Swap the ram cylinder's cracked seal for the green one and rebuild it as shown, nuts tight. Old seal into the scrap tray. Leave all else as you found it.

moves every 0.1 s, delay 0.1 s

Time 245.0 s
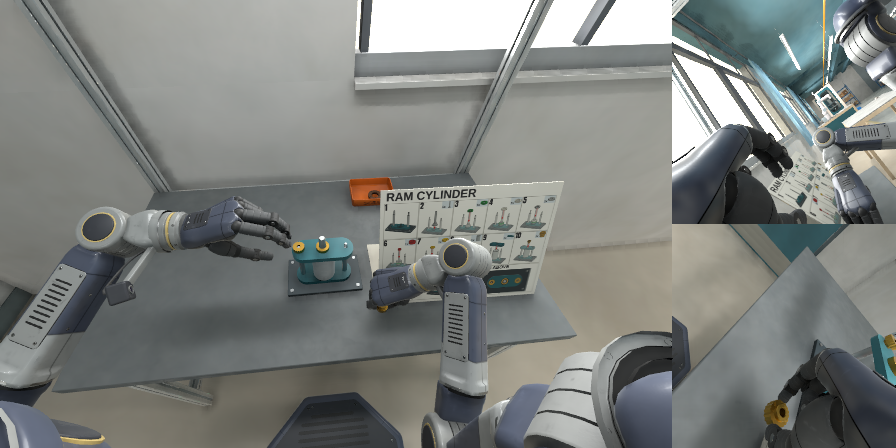C550 R528646312497599511400498492013t515528624i516567625m506544566r490542559l479540553e547633248 L475588313576564506436577494042t515481624i524424625m506425625r490460566l479461560e388604247 E495550

R498492499497502503500e506500506
R499493498497502503500e509501505
R498492498497501503500e510501505
R497491499496501503500e511500506
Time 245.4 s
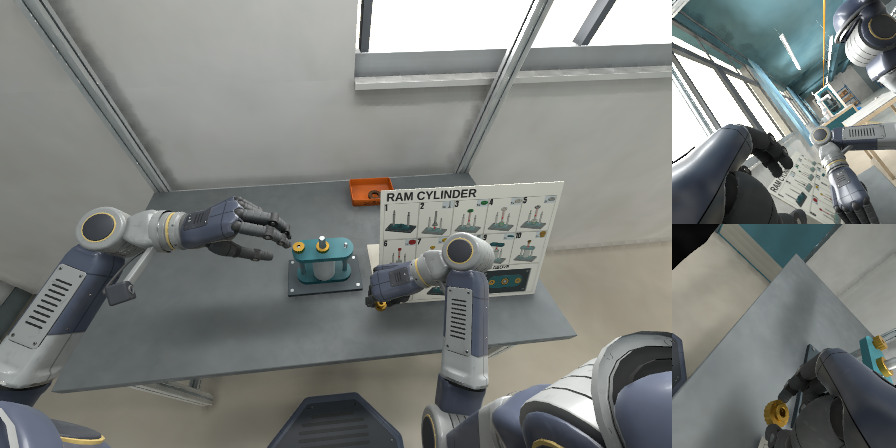C550 R527643311494600508400494494013t515528624i516567625m506544566r490542559l479540553e549634249 L475588313576564506436577494042t515481624i524424625m506425625r490460566l479461560e388604247 E495550

R498491498496502503500e512499506
R498492498496502504500e511500505
R498491498496502504500e510500505
R498491498496502503500e510499505
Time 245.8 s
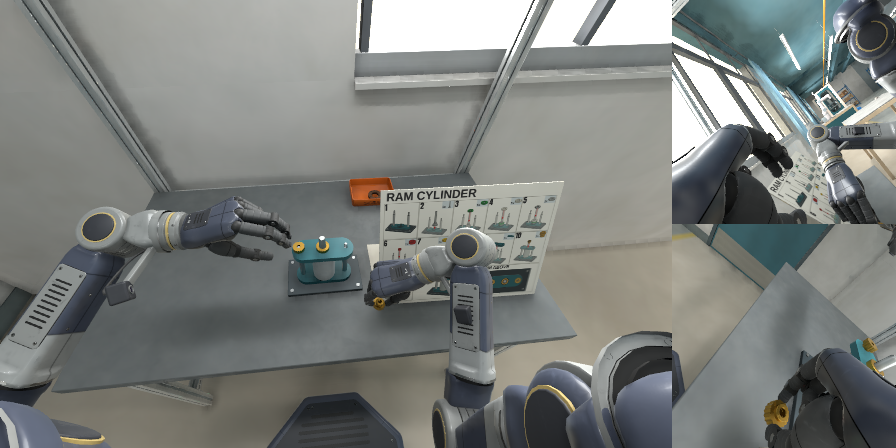C550 R525639310488599501401488498013t515528624i516567625m506544566r490542559l479540553e555633252 L475588313576564506436577494042t515481624i524424625m506425625r490460566l479461560e388604247 E495550

R498492498496501503500e508499505
R498492498496501504500e506499505
R497490498495502504500e505499506
R493482499490505509500e507499511
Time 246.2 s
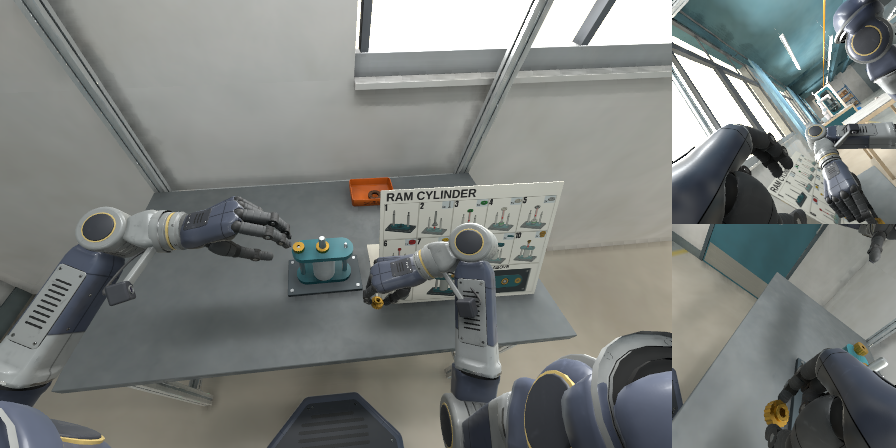C550 R524636310483598495401483501013t515528624i516567625m506544566r490542559l479540553e558633254 L475588312576564506436577494042t515481624i524424625m506425625r490460566l479461560e388604247 E495550

R488473499483507514500e507498514
R487471499480508517500t500505499i500495499m500500501l500500501
R487474500479509517500t500504499i500496499
R487479501479509517500t500505499i500495499
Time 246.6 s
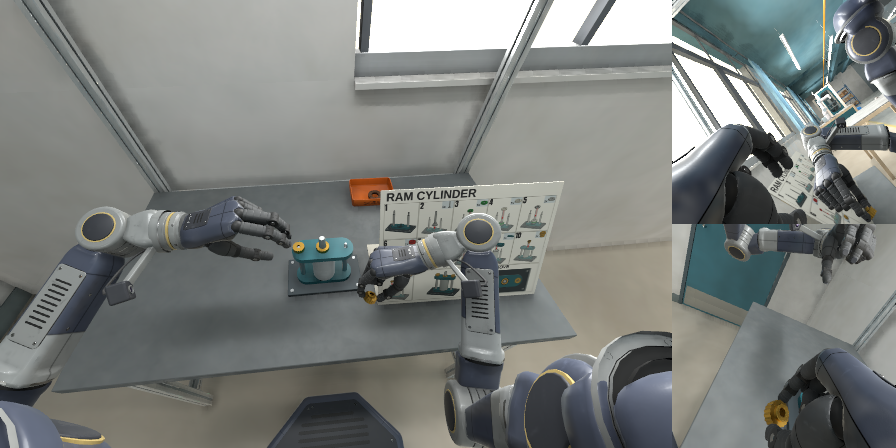C550 R519626309465591477407468515012t515528624i515567625m506544566r490542559l479540553e560632258 L475588312576564506436577494042t515481624i524424625m506425625r490460566l479461560e388604247 E495550

R486483502479509518500t500504499i501496499
R486487502479509518500
R486489502480509517500
R487490502480509517500
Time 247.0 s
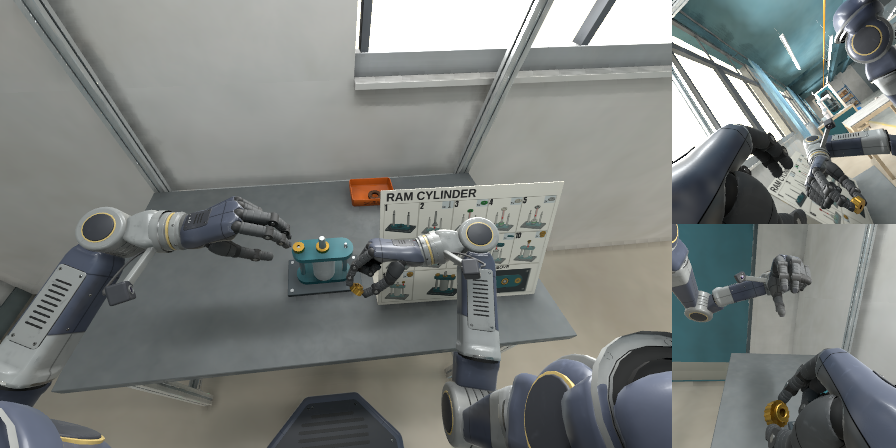C550 R511616309436563456423452543013t515528624i516567625m506544567r490542559l479540554e557633255 L475588312576564506436577494042t515481624i524424625m506425625r490460566l479461560e388604247 E495550

R487491502479509517500
R486491502479509517500
R486490502480510517500
R486490501480510517500
